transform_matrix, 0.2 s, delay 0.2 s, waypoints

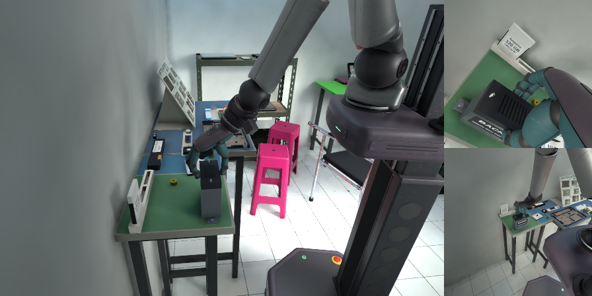R 485 143 113, 0 -2 -100, 98 21 0, 52, tips 14 11 124, 24 79 125, 6 79 125, -10 43 55, -22 42 51. Base. Camera 390 733 502, 9 -88 -47, -99 -11 1
matrix: -0.208 0.978 0.003 0.485 0.978 0.208 -0.022 0.143 -0.023 -0.002 -1.000 0.113; gripper: 0.052; thumb: 0.014 0.011 0.124; index: 0.024 0.079 0.125; middle: 0.006 0.079 0.125; ring: -0.010 0.043 0.055; little: -0.022 0.042 0.051
base: 0.000 0.000 0.000

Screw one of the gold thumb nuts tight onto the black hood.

matrix: -0.208 0.978 0.003 0.484 0.978 0.208 -0.022 0.144 -0.023 -0.001 -1.000 0.129; gripper: 0.065; thumb: 0.015 0.008 0.124; index: 0.024 0.086 0.125; middle: 0.006 0.087 0.125; ring: -0.010 0.039 0.062; little: -0.021 0.038 0.056
base: 0.000 -0.001 0.000
